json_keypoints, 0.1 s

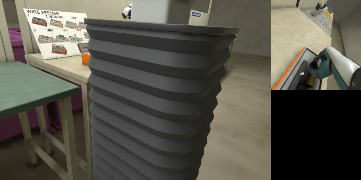R 489 -632 970, 0 0 -100, 1 -100 0, 16, tips 16 24 124, 16 64 125, 7 45 63, -10 43 56, -22 41 51. Base. Camera -278 434 1089, 55 -74 -38, -79 -61 6
{"arm": {"points": [488.2, -632.6, 1090.1, 488.3, -614.3, 970.1, 488.8, -650.3, 970.0], "thumb": [15.5, 23.6, 124.1], "index": [15.5, 63.9, 125.3], "middle": [6.9, 45.2, 62.5], "ring": [-10.0, 43.3, 55.7], "little": [-21.7, 41.4, 51.0]}, "base": [0.0, 0.0, 0.000]}

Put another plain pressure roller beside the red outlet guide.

{"arm": {"points": [488.1, -632.3, 1084.5, 488.3, -621.6, 964.5, 488.6, -642.4, 964.4], "thumb": [17.1, 41.3, 119.6], "index": [18.0, 47.6, 119.7], "middle": [6.9, 44.4, 63.4], "ring": [-10.2, 43.6, 55.5], "little": [-21.1, 41.0, 51.4]}, "base": [0.0, -0.1, 0.000]}
